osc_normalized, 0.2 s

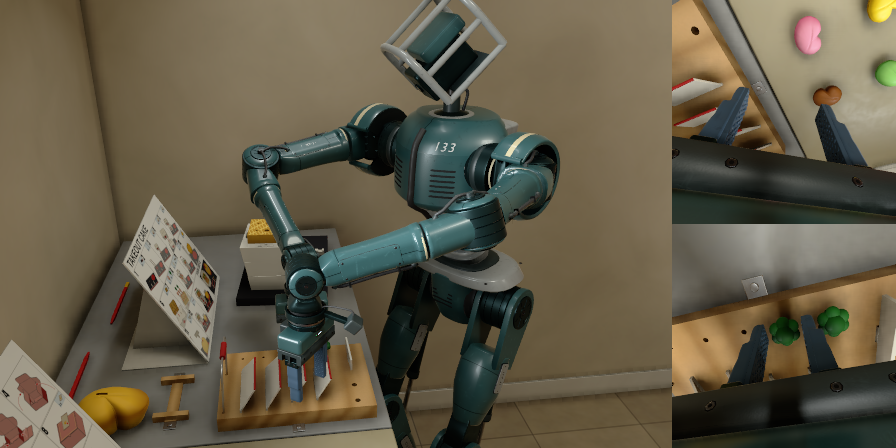R 443 -50 53, 0 0 -100, -82 58 0, 34. L 600 166 151, 0 -1 -100, 95 32 0, 68. Base. Camera 1170 904 836, -61 -70 -38, -75 66 -2

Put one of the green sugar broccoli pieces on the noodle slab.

[-0.001, -0.001, -0.018, 0.000, 0.000, 0.000, 0.37, 0.000, 0.000, 0.000, 0.000, 0.000, 0.000, -0.24, 0.000, 0.000, 0.000]
